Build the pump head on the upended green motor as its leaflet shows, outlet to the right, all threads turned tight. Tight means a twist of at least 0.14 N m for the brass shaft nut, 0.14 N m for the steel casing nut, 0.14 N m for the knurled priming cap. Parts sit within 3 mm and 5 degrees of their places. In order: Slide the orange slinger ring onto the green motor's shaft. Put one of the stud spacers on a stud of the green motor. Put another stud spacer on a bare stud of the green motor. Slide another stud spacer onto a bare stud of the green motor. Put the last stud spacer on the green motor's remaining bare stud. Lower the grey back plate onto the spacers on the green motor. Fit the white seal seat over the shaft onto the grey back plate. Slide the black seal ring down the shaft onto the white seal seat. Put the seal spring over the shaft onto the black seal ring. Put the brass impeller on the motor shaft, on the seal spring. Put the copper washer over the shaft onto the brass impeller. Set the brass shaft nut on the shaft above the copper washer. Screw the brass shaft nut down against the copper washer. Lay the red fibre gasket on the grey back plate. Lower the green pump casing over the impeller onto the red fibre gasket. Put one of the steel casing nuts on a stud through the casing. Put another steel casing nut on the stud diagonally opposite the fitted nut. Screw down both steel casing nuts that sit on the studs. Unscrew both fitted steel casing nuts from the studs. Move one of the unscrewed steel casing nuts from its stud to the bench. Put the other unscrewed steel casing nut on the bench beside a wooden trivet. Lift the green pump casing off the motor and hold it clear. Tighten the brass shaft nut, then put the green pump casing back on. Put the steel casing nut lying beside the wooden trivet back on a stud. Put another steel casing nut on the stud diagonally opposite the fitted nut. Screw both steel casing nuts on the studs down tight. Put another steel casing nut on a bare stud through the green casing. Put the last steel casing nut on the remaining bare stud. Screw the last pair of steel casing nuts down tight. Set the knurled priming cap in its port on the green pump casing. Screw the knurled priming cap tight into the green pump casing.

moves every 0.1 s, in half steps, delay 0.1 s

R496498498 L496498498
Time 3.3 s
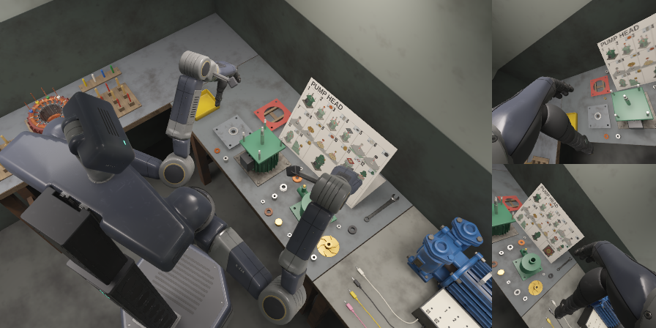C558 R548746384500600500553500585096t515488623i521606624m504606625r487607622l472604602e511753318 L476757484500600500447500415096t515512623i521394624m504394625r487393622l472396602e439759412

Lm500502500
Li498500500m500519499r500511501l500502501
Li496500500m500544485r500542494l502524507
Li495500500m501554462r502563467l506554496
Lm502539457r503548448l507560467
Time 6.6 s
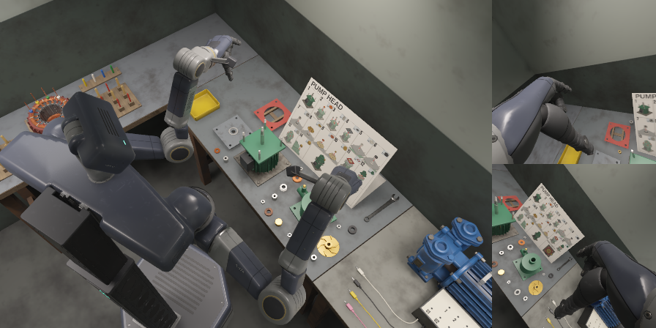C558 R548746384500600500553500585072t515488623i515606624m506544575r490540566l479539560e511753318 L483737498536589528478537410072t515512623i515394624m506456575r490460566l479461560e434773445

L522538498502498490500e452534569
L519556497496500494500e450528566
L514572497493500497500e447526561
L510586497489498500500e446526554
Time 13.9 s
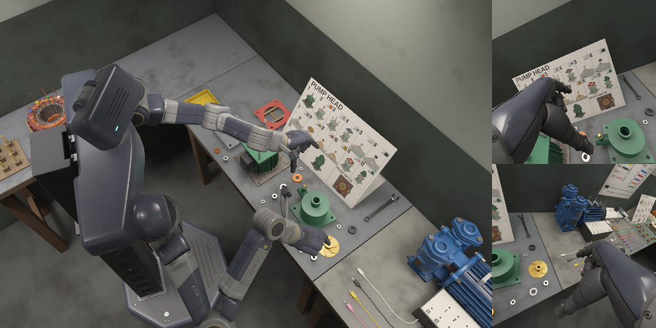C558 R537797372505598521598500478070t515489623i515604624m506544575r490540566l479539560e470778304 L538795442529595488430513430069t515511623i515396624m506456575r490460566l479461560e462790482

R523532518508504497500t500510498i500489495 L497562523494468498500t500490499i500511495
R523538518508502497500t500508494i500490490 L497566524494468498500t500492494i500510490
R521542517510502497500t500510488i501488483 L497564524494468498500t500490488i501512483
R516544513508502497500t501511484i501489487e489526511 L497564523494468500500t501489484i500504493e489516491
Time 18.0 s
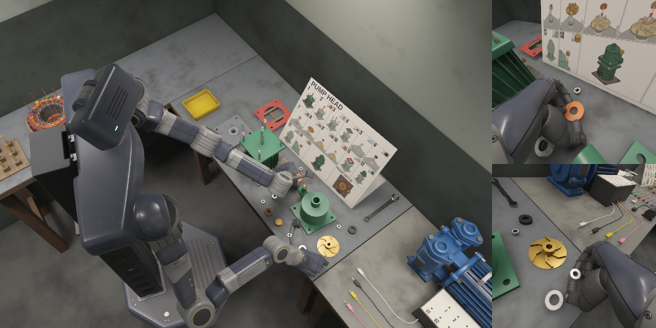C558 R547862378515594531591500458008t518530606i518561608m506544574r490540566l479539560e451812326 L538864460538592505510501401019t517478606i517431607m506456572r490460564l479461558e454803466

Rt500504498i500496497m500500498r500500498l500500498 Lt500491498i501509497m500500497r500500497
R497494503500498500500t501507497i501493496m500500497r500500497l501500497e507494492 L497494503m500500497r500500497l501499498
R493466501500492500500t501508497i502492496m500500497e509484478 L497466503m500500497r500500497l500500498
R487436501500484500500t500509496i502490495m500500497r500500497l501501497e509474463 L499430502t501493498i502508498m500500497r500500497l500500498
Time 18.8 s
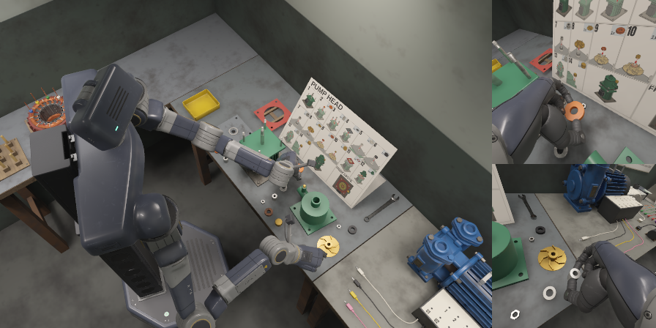C558 R542843378508594534598499479006t518532606i518561608m506544568r491540561l479540555e453803315 L538842460538592505510501401018t517477606i517430608m506456565r491460558l479460552e454802471

R476426501500468500500m500500497r500501497l500501498 L499392508500504500500t500492497i501510496r499499499l500499499
R482442501502476501500 L497394514500510500500m500499499r499499499
R488466502502486501500m500500497l500501498 L496406526500518500500t501491497r500498499l500499499e510480539
Ri501489494m500501498r499501498 L495424539500528500500
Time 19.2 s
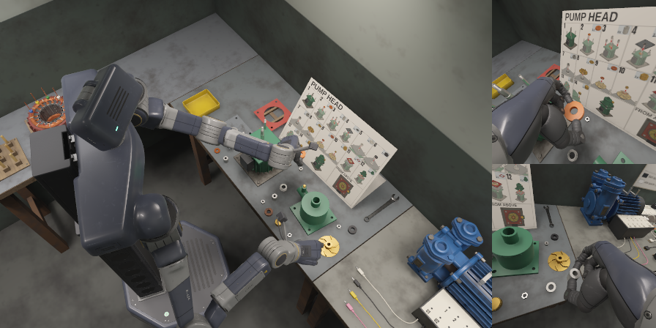C558 R537829378500594535600499500006t518532607i519561609m506544564r491541557l479541552e455791304 L538817463538592502502501400019t516477606i517431608m506455563r490458556l478458551e459797477

L495448545500534500500
L493466545500536500500t501495498i501507498
R497498501 L481474542500536500500t501497499i501505499r499499500
L465476538498536499500
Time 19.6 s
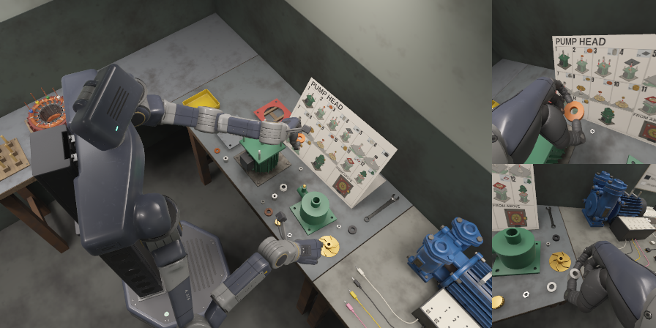C558 R537829378500594535600500501006t518531607i518561609m506545563r490542556l478541551e455791304 L537808471537593493479501402019t517477606i517430608m506455562r490457556l478458551e455797485

L450476532498536499500i501505498m500500501
L437476528500536500500t500496498i501506497
L423476525500538500500t500495498i501507497e434526540
L412476520500538500500t500494498i501508497e430526534
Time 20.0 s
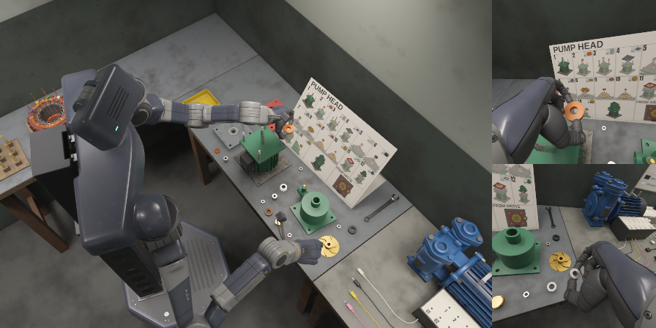C558 R537829378500594535600500500006t518531607i518561609m506545563r490542556l478541551e454791304 L525803477534592483453501412019t517477606i517430608m506455563r490457556l478458551e444803495

L406478518500536500500t500493498i501509497m500500499e428528523
L410484515499532502500t501492497
L435506510499524502500t501491497i502510496
L466524504499512502500
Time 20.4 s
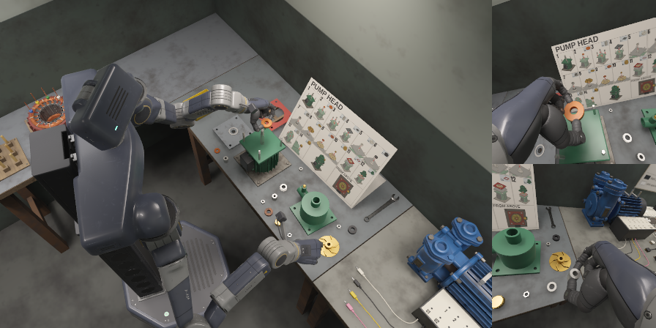C558 R537829378500594535600500500006t518531607i518561609m506545563r490542556l478541551e454791304 L506799480529592475432501426019t517477606i517430608m506455563r490457556l478458551e428809500

L487522501499504502500t501493498i501509497
Lt501496498i501506498
Lt501497499i501505499
Lm500500501
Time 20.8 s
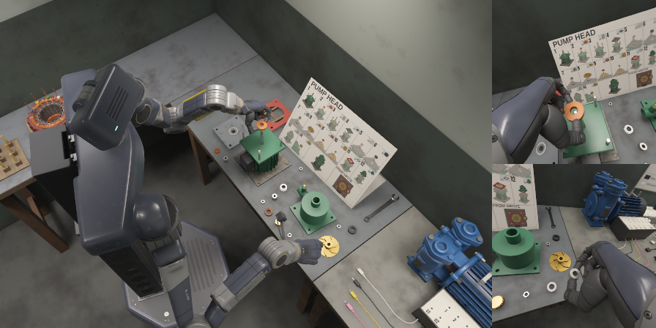C558 R537829378500594535600500500006t518531607i518561609m506545563r490542556l478541551e455791304 L503803480527593474430500429019t517477606i517430608m506455562r490457556l478458551e422813498

Ll500500501
Lr500501500
L497500501
L497502501
hold
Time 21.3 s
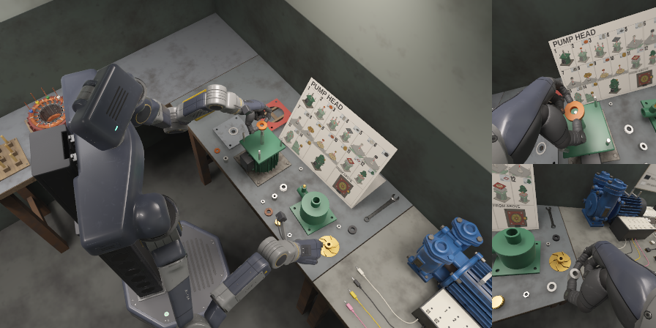C558 R537829378500594535600500500006t518531607i518561609m506545563r490542556l478541551e455791304 L503803480527593474430500429019t517477606i517430608m506455563r490457556l478458551e422813498

hold
hold
L499500502497500497500
L501506503496500494500
L499518502
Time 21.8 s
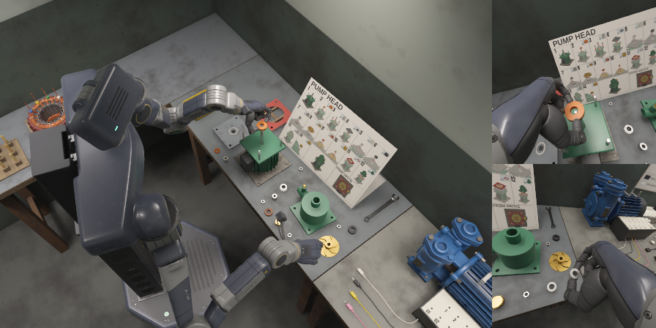C558 R537829378500594535600500500006t518531607i518561609m506545563r490542556l478541551e455791304 L504803480528592473430500429019t517477606i517430608m506455563r490458556l478458551e421814497

L497528501
L497528501
L497524501
L497526501
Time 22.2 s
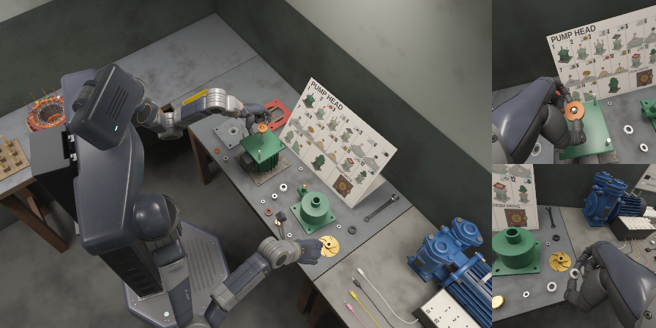C558 R537829378500594535600500500006t518531607i518561609m506545563r490542556l478541551e455791304 L504809481529591472430501429019t517477606i517430608m506455563r490458556l478458551e416817493

L498534499
L497546501
L497554501e460518460
L498558499
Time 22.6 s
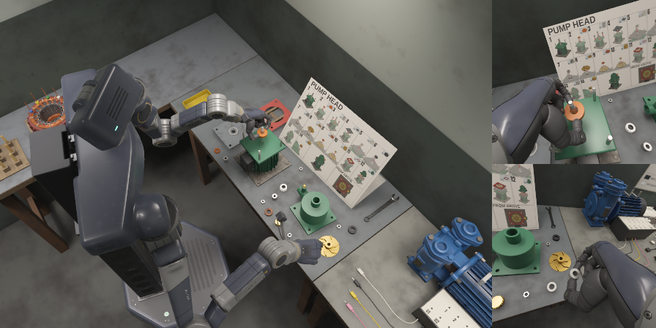C558 R537829378500594535600500500006t518531607i518561609m506545563r490542556l478541551e455791304 L504816481529591472430501429019t517477606i517430608m506455563r490458556l478458551e410820486

L499556502
L497548501
L498536499
L498520499
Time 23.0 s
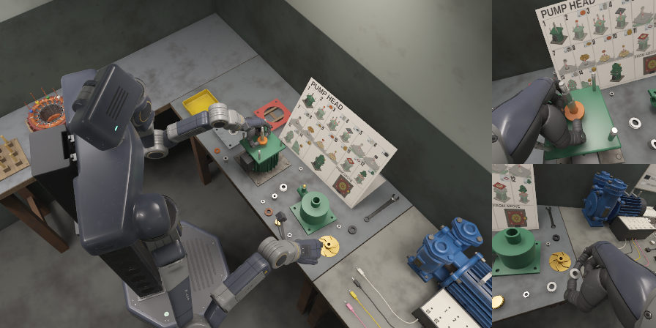C558 R537829378500594535600500500006t518531607i518561609m506545563r490542556l478541551e455791304 L504828481529591472430500429019t517477606i517430608m506455563r490458556l478458551e403823476

L497506501
hold
hold
R485492531500496500500 Lt499498499i500504499
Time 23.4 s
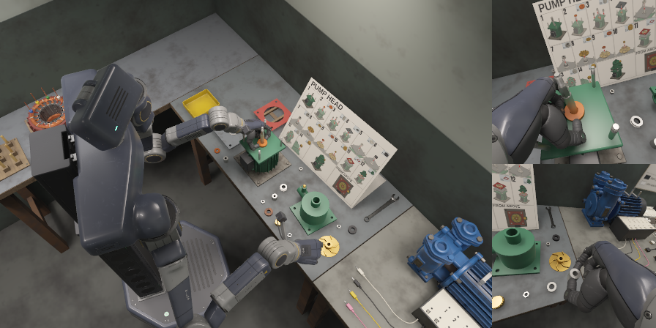C558 R537829378500594535600500500006t518531607i518561609m506545563r490542556l478541551e455791304 L504831481529591472430501429019t517477606i517430608m506455563r490458556l478458551e401824474

R473486562500492500500 Lt500499500i500501500
R466482583498488499500e542506524 Lt500501500i500499500
R462480593498486499500e551504527 L497494501t500503500i500498500
R459480596500486500500e555506535 L497466501t500504500i500497499
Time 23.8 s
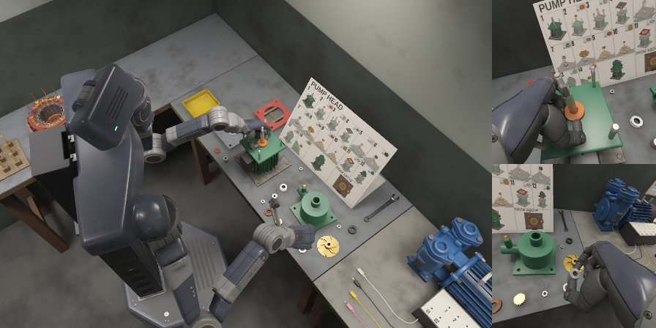C558 R531826392498594534600500507006t518531607i518561609m506545563r490542556l478541551e460792307 L504831481529591472430501429021t517478607i517429609m506455563r490458556l478458551e401824474

R459482596500486500500e556508542 L497434503t499504500i500496499
R459482596500486500500e558508549 L497412512499498497500t499505500i499494499m500501505r500501502l501502503
R457480595500486500500e560506555 L496412526495494496500t499503500m500502507r500502506l500501503
R458480593500486500500e562502560 L493442555492488493500m500501507r500500505l501502505
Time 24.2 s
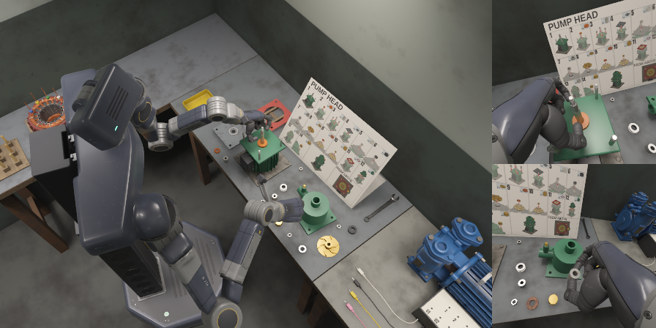C558 R522822412494594534598500518006t518531607i518561609m506545563r490542556l478541551e472794316 L504816483531591472431501428028t516483607i516423608m506456566r490458558l478459553e407821484

R460480594500486500500e562498566 L488480582490482487500m500500505r500500503l500500503
R460480594500486500500e559494573 L489518586490482487500m500500504r500500502l500500502
R460480594501486498500t499508496i503489493r500501500e553492578 L490546573494484489500r500500502l500500502
R460482594501486498500e549490582 L493558545497490492500r500500502
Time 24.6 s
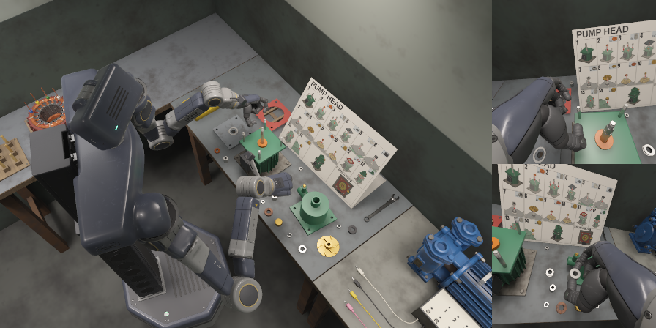C558 R514818433490594533596500528006t518531607i518561609m506545563r490542556l478541551e485793331 L502814499541586470440501420029t516484607i516422608m506457573r490459563l478460557e406821486

R461482592502488501500e545486585 L495554517r500500502
R461482592502488501500e540480587 L499532502500498500500l501500501
R461482590501486498500 Lr500501501
R467484575501488498500 Lr500501501l501501501
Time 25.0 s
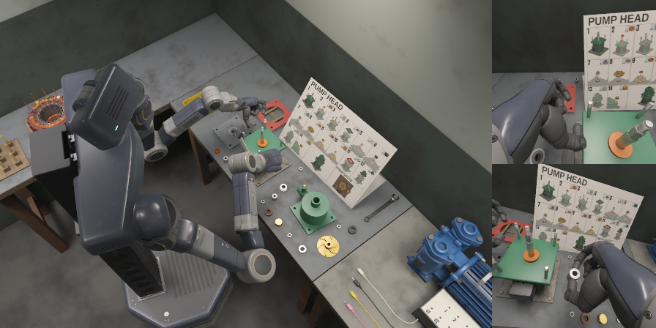C558 R505814454487594532593500538006t518532607i520560608m506545563r490543556l478541551e495790350 L502823503544585471443501418029t516484607i516422608m506457574r490459565l478460559e401823476

R473486556500492500500
R484492528502496501500
R494496509
R501498498
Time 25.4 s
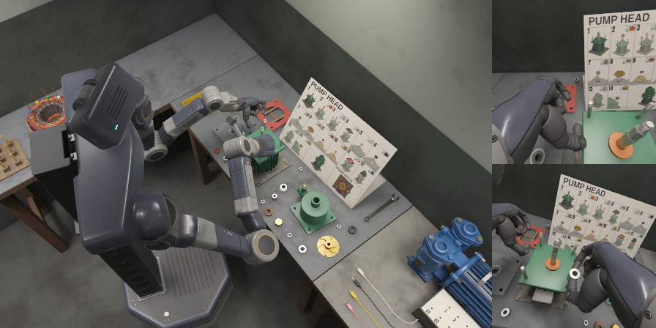C558 R500813464486594531591500542006t518532607i520560608m506545563r490543556l478541551e498788362 L502823503544585471443501418029t516484607i516422608m506457574r490460566l479461560e401823476

hold
hold
hold
R497500497
R498500495
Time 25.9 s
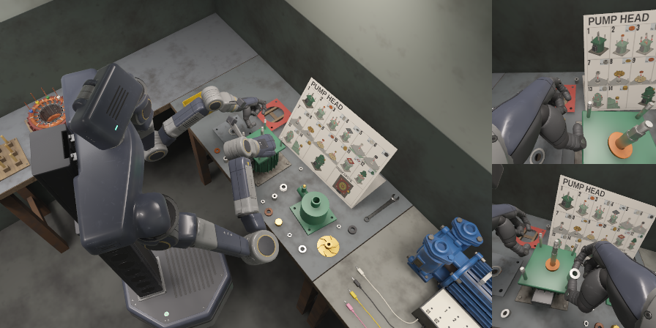C558 R501812464486594532591499542006t518532607i520560608m506545563r490543556l478541551e498788362 L502823503544585471443501418029t516484607i516422608m506457574r490460566l479461560e401823476

hold
hold
hold
R500504500498500499500t501508496
R503510499496500498500
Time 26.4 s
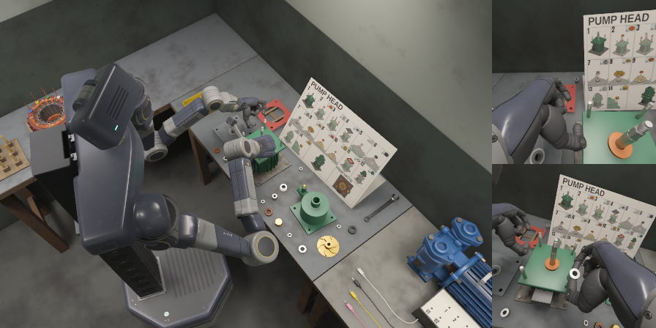C558 R501813464486594532591500542006t518532607i520560608m506545563r490543556l478541551e498788361 L502823503544585471443501418029t516484607i516422608m506457574r490460566l479461560e401823476

R501514498
R499516497
R499524497e496506494
R498532499e494508493
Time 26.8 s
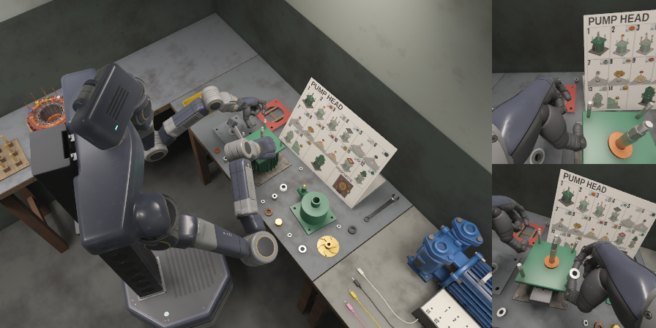C558 R501816463486594530591500542006t518532607i520560608m506545563r490543556l478541551e497789361 L502823503544585471443501418029t516484607i516422608m506457574r490460566l479461560e401823476

R498536499
R499540497
R499542497 L498498499
R498536499
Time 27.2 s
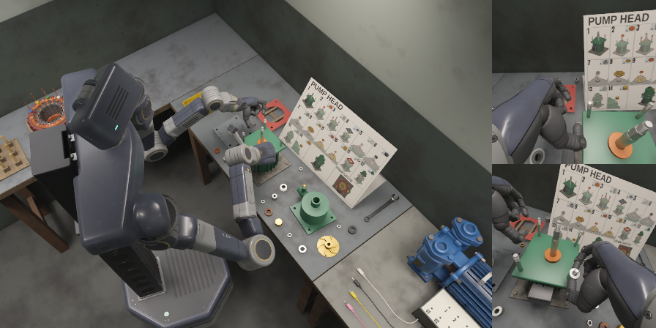C558 R501825463486594530591500542006t518532607i520560608m506545563r490543556l478541551e495792360 L502823503544585471443501418029t516484607i516422608m506457574r490460566l479461560e401823476

R498522499
hold
hold
hold
Lt500501501i500499502
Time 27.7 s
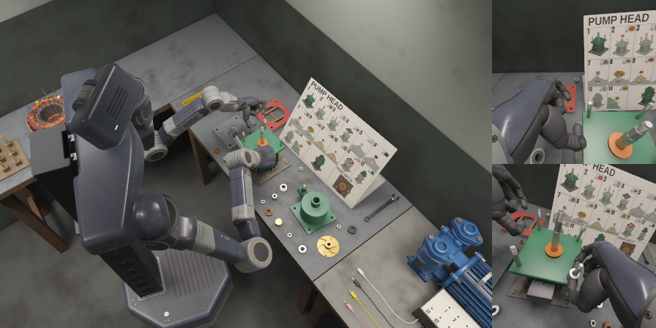C558 R501829463486594530591500542006t518531607i520560608m506545563r490543556l478541551e493795359 L502823503544585471443501418029t516484607i516422608m506457574r490460566l479461560e401823476

Lt501505508i499494510
Lt502513515i498484516
Lt498522514i499479512
Rt502509496i500489494 Lt499521507i501485505
Li501491500
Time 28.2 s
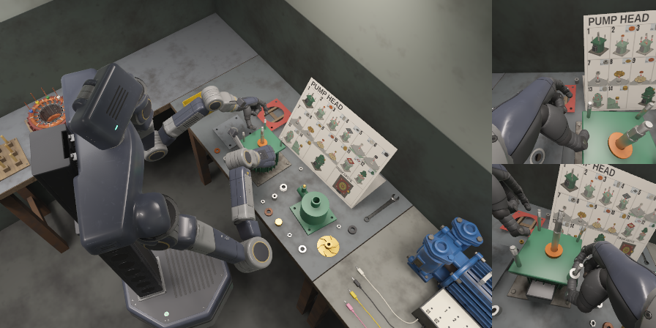C558 R501829463486594530591500542006t518531607i520560608m506545563r490543556l478541551e493795359 L502823503544585471443501418053t517498622i514403624m506457574r490460566l479461560e401823476

Lt500506500
hold
Lt499501500
hold
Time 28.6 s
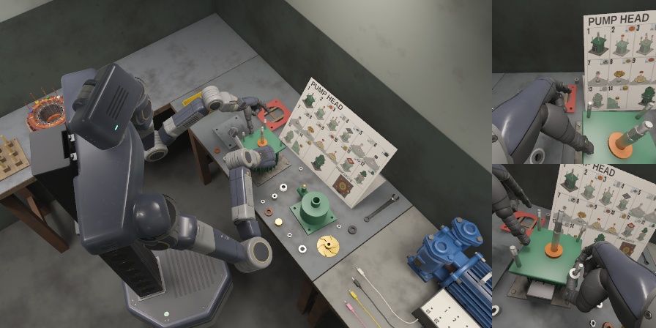C558 R501829463486594530591500542006t520531607i519560608m506545563r490543556l478541551e493795359 L502823503544585471443501418071t516512623i515394624m506457574r490460566l479461560e401823476

hold
hold
hold
hold
hold
hold
Rt499509496i501490495
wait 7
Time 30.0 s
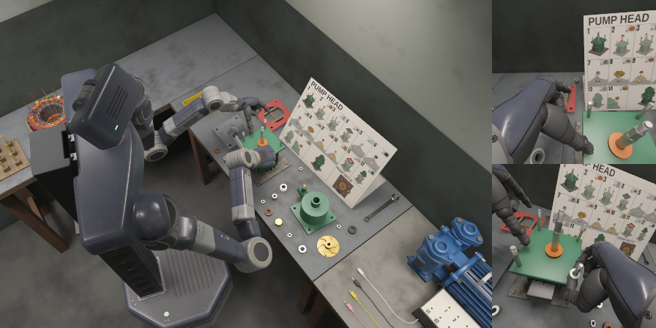C558 R501829463486594530591500542006t519531607i518560608m506545563r490543556l478541551e493795359 L502823503544585471443501418071t515512623i515394624m506457574r490460566l479461560e401823476

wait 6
L499498497e495498511
Le490496524
Le486492535
Le483490541
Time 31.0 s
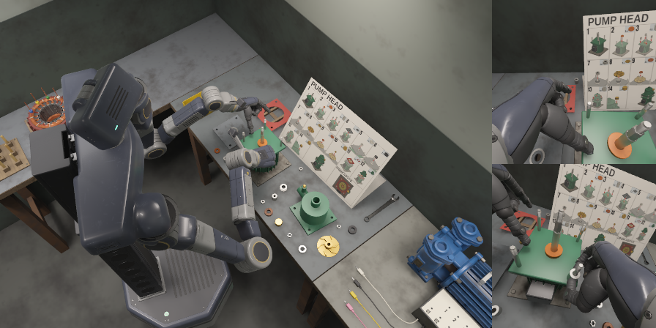C558 R501829463486594530591500542006t519531607i518560608m506545563r490543556l478541551e493795359 L502823503544585471443501418071t515512623i515394624m506457574r490460566l479461560e399822480

Le483488547
Le482484555
Le480478561
Rt499509495 Le480470565
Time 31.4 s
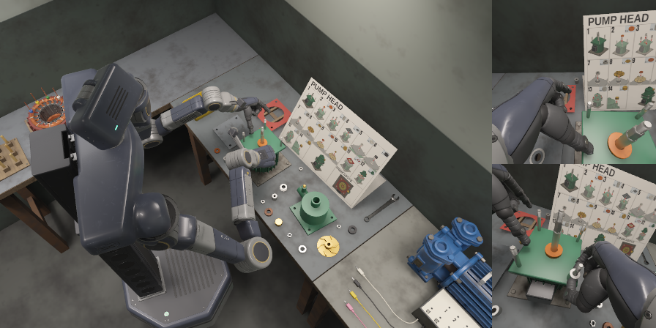C558 R501829463486594530591500542006t519531607i518560608m506545563r490543556l478541551e493795359 L502823503544585471443502418071t515512623i515394624m506457574r490460566l479461560e396820487

Le483466569
Le489474549
hold
hold
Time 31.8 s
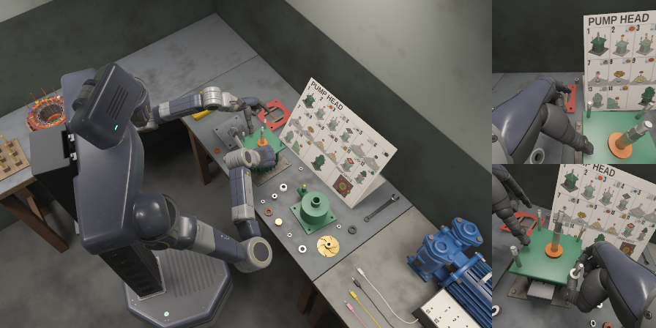C558 R501829464486594530591500542006t519531607i518560608m506545563r490543556l478541551e493795359 L502823503544585471443501418071t515512623i515394624m506457574r490460566l479461560e392814500

hold
hold
Rt499506497i501492496 L493488501499498497500t500496501i500511502
Rt500502499i501498499 L484482507t500489502i500518502
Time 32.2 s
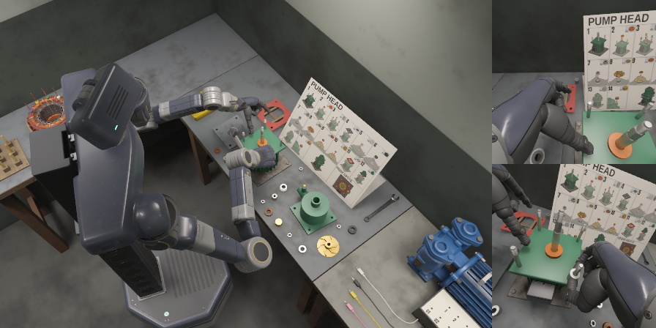C558 R501829464486594530591500542006t519531607i518560608m506545563r490543556l478541551e493795359 L502823503544585471443501418071t515512623i515395624m506457574r490460566l479461560e392814500

Rt500499500i500501500 L467506517497494497500t500486501i500515501e465508475
R499496497t500497500i500502500 L455538527496492494500t500488500i500511500e442516446
R500480494500502500500t500496500i499503500 L469552535494490493500t500491500i500511500e451514446
R505470487500506500500t500495501i499505500m500500501 L495552539494490493500t500489500i500511500e480508470
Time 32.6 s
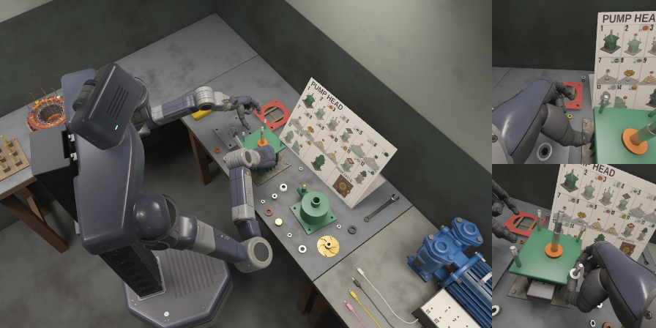C558 R501828463486594530591500542010t519529607i518562608m506545563r490543556l478541551e493795359 L495827508549582471448501415045t515496625i515415626m506457574r490460566l479461560e385816494

R514494471500516500500t499495500i499508499m500499505r500499504l501498502e498502484 L529542540498492495500t500489500i500511500e517504500
R523530455500526500500i499506499m500500506l500498505e482520471 L557530540499494497500t500490500i500506500e546498530
R526550448502532501500t499499499m500500506r500498507e469532466 L571522537499496497500t500491500i500506500e560490550
R527558444500534500500t499500499m500500505e462536465 L576518537499496497500t500495500i500502500e562482555
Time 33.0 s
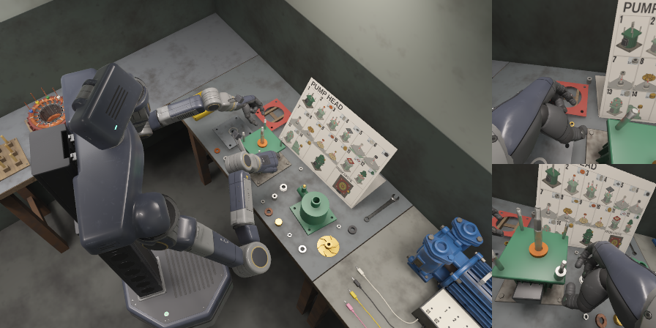C558 R505830456491594532596500529019t518524607i517570608m506544569r490541560l478539555e492796356 L504835517553580471452500412027t515484625i515427626m506457574r490460566l479461560e387816493

R525560443500534500500m500499504r500499504l501500502e461534469 L576514537499496497500t500497499i501508499e564478554
R525558443500532500500m500499503 L576512537500496496500t500498500i500501500e567474549
R526558446500530500500m500500502r500500502l500500502 L576514535500496496500t500496499i500504499e569474543
R524560451500528500500l500500502 L576514535500496496500t501490498i501508498m500500498r500500498l500500498e572470536
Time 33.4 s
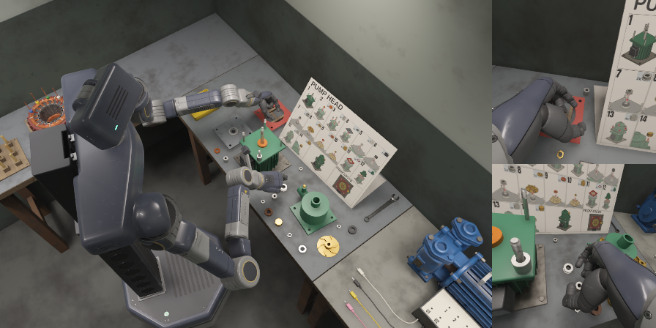C558 R512843445499594534600500504018t517524606i517570608m506543574r490540565l479539557e484803348 L520840525555579471454500411019t515479624i516432625m506457574r490460566l479461560e400812505

R515556467500520500500 L577514538499494497500t500498500i500498500m500499500r500500501l500499500e575468528
R505546483500510500500 L576514537499494497500i499495501m500500501r500500501l500500501e577466523
R500526494 L573518534500496496500l500500501e576466516
L563522530
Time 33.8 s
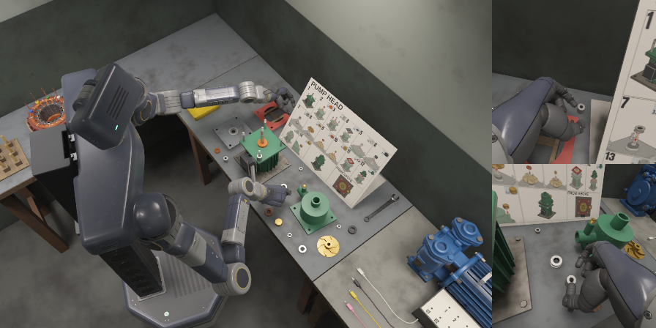C558 R515854439502594534600500492018t517524606i517571608m506544574r490540566l478539559e477808345 L537844534557577472456500410016t515475624i515431625m506457574r490460566l479461560e416805512

L542526519499498497500
L519528508
L504516500501498498500
hold
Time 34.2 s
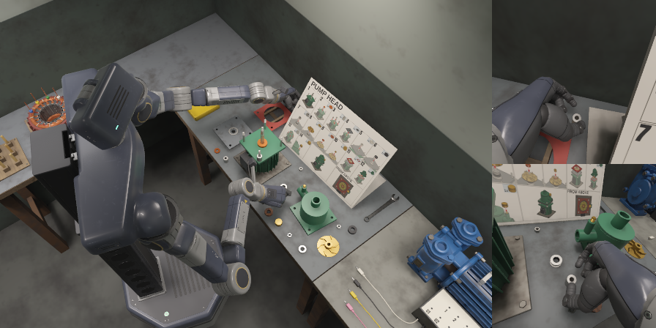C558 R515854439502594534600500492018t517524606i517571608m506544574r490540566l478539559e477808345 L544850538558576472457499410017t515476624i515430625m506457574r490460566l478461560e426800513

hold
hold
hold
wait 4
R499518497501502498500 L501516498
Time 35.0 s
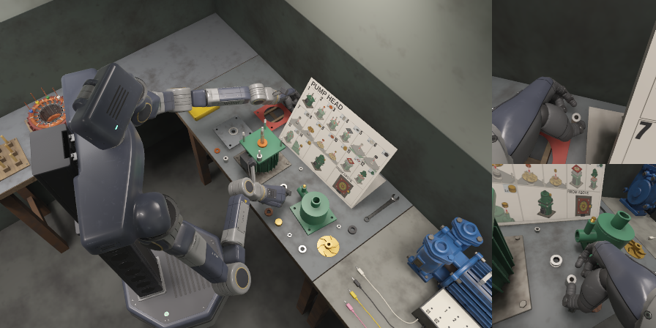C558 R515854439502594534600500492018t517524606i517571608m506544574r490540566l478539559e477808345 L545850537559576473458500409017t515476624i515430625m506457574r490460566l478461560e426801512

R497534497t500504500i500496500 L501532498t500496500i500504500
R496534498t501505500i501495500 L501534498t500495500i500505500
R498526499i501495500 L500524500502500501500t500495500i500506500
R496514498t500502500i500495500 L498512499t499496500i500506500
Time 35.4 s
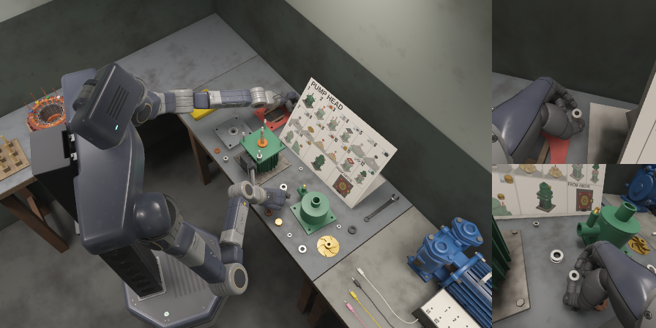C558 R515860439504594534600500491013t517528606i517567608m506544574r490540566l478539559e475809345 L545856538559576473458500409012t515472624i515434626m506457574r490460566l478461560e428801510

Rt500501500i500495500 Lt499496500i500506500
Rt500502500i501495500 Lt500496500i501506500
Rt500503500i501495500 Lt500499500i500503499
Rt500500499i500498499 Lt501493498i501508497m500500499r500500499l500500499
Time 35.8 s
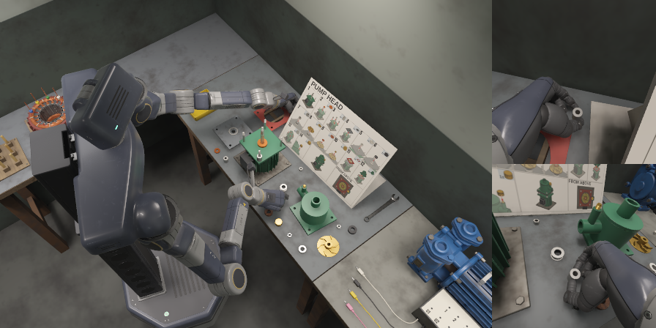C558 R515862439503594534600500491008t518529606i518562608m506544574r490540566l478539559e474810345 L545857538558577473458500409006t515469625i515439626m506457574r490460566l478461560e429801510

Rt500504498i500496497m500500498r500500498l500500499 Lt501486496i502514495m500500497r500500497l501500497
R500496500t501508496i501493495m500500497r500500497l501500497 L497492497t502482494i503516494
R498480499i502492496m500500497r500500497 L495462496m500500497r500500497l501499497
R499462497t501509497i502490496m500500497r500500497l501501497e513490499 L489430491500504500500t502482494i503517494m500500497r500500497e476490523
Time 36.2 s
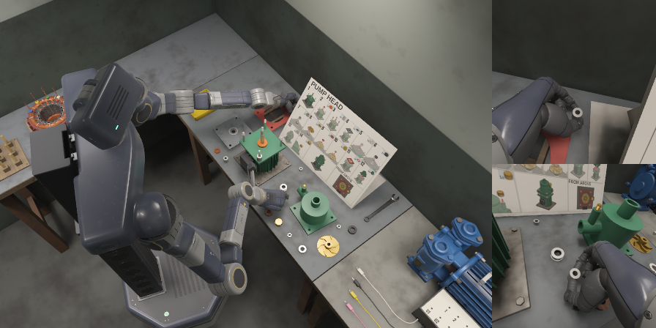C558 R515861439503594534600500491007t518531606i518561608m506544572r490540564l479539557e474810346 L545856537558577473458500409005t515468624i516440625m507457572r490460563l479461557e429802510

R499458497m500500497r500500497e518488499 L470414479500512500500m500500497r500500497l500500498e455490531
R498464499m500500497r500500497l500500498 L450414464500518500500m500500497r500500497l500500498e439496529
R498478499t500509496m500500497r500500497l500500498 L433424453500524500500
L425436446499530502500m500500497r500499497l500499498
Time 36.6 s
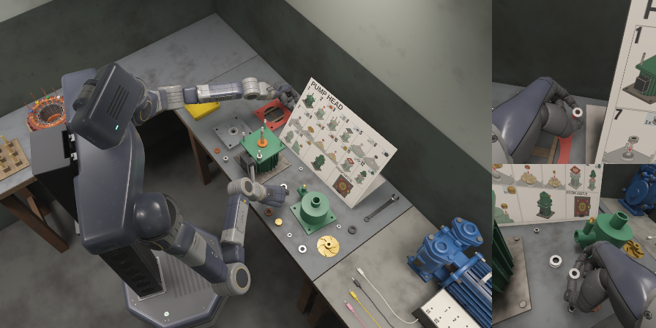C558 R515853439504594534600499491007t518531607i518561608m506544568r490540560l479540554e476808345 L537839532556577468450501414004t515468624i516440626m507456568r490460560l479460554e419801515

Rm500500497r500501497l500501498 L420444442499532502500
L421444440498534499500m500500497r500499498l500499498e428488518
Rm500500497 L427438440498536499500
Rm500501498r500501499l500501499 L435434441499538502500
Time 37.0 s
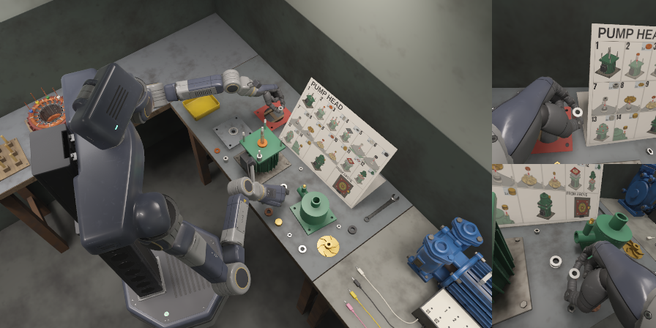C558 R515853439503594534600500491007t518531607i518561609m506544565r490541557l478541552e477808345 L520826520547577456431501427005t515468624i516440626m507456565r490459557l478459552e402801518

L450432443499540502500m500499498r500499499l500499499
L462430446499542502500
Rt501509495r499501499 L473428450500542500500
L482432454498540499500r499498499
